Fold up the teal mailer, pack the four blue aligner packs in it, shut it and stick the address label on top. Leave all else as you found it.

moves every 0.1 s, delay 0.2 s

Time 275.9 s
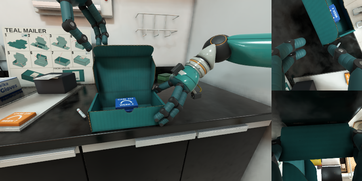C520 R514536321427567486518499402111t500433647i512560649m488564648e607498273 L475492330531594511470521407041t500530646i512472647m488472646e404460275 E497520

L525508506
L524512504
L516512496
L507509487
L502508483
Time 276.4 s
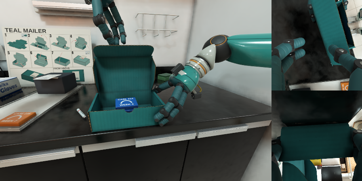C520 R514536321427567486518499402111t500433647i512560649m488564648e607498273 L487492334530595505478512403043t500531646i512471647m488470647e419459282 E497520

L501508483
L502508483
L503508483t500501500
L503509483499500500500e492502497
L503510484498500500500
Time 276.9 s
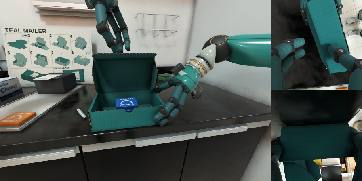C520 R514536321427567486518499402111t500434647i512560649m488564648e607498273 L491497326530595506478512403043t500530645i512471647m488470647e415462280 E497520

L502512486497500500500
L502514487496500500500t500502500
L501515488495500501500
L502515489495500501500
L502515489495500500500
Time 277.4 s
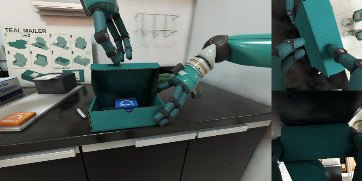C520 R514536321427567487518500402111t500433647i512560649m488564648e607498273 L492503317530595502479509403043t500531645i512471647m488470647e412464279 E497520

L502515488496500500500
L501513490503500500500t500499500
L501512492510500499500
L500509494514501498500
L499507496516501498500
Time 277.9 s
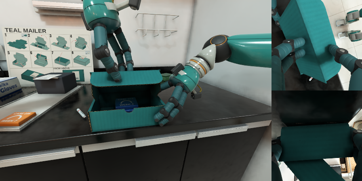C520 R514536321427567486518499402111t500433647i512560649m488564648e607498273 L493510311529596497478504402044t500532645i512471647m488470647e411469279 E497520

L499507498517501497500t500497500i500503500m500503500
L499506499518501497500t500493499i500506499m500506499
L499505500518502497500t500488497i500510498m500510498
L499505500517502496500t500492498i500507499m500506499
L498506501517502496500t500502501i500498501m500497501e485507490
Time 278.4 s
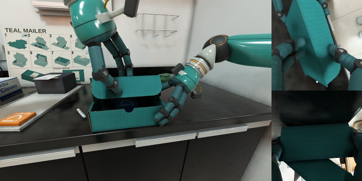C520 R514536321427567486518499402111t500433647i512560649m488564648e607498273 L493514310533591525478533408039t500529645i512473647m488473646e402471275 E497520

L498505501516503497500t500505502i500496501
L499502501510502498500t500506502
Li500498500
L500501501
hold
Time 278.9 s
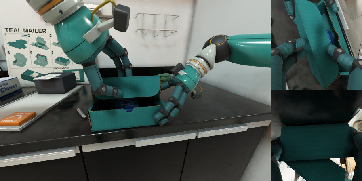C520 R514536321427566486517499402111t500433647i512560649m488564648e607498273 L492516310540579547477558422038t500528645i512473647m488474647e396475270 E497520

L500502500i500501500
L500506497503501500500t500493498i500505499m500504499
L500511494506502499500
L500513492506502499500m500504499
L500512492i500506499m500503500
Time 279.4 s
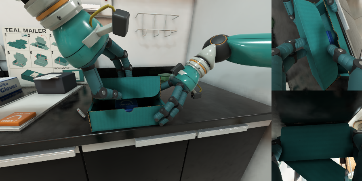C520 R514536321427567486517499402111t500433647i512560649m488564648e607498273 L493518309541577549476561424036t500528645i512473647m488475646e395476270 E497520

L501510494497499501500t500497500i500507499
L501507496490498502500m500503500
L501505497486497503500t500497500m500504499
L501504497484496503500t500496499
L501504497482496503500
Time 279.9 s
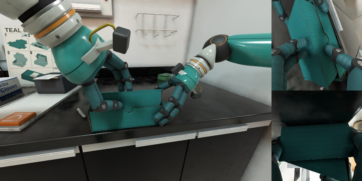C520 R514536321427567487517499402111t500433647i512560649m488564648e607498273 L493523306540579547476559423030t500524645i512477646m488477646e395480269 E497520

L502502498482497503500i500502500
L502503498482498503500t500499500
L501504499482499503500t500498500i500502500m500504500
L501506499482500503500t500497500i500502500m500505500
L501506500483500503500t500496499i500503499m500506499
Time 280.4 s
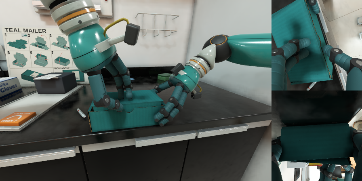C520 R514536320427567487518500402111t500434647i512560649m488564648e607498273 L493525304532593519479527406023t500520644i512481646m488478646e402477274 E497520

L501505499489500502500t500496499i500504499m500508499
L500501499t500504502i500498501m500500501
L499487500e500489501
L500475501m500496501
L501479501m500498501
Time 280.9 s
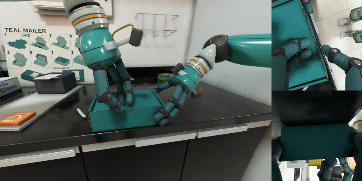C520 R514536321427566486518500402111t500434647i512560649m488564648e607498273 L493526304529596501478507403019t500518644i512483646m488482646e407477277 E497520

Li500499500m500499500
hold
Lm500501500
L496500501501499500500
L480498508506497501500
L462496517512494503500
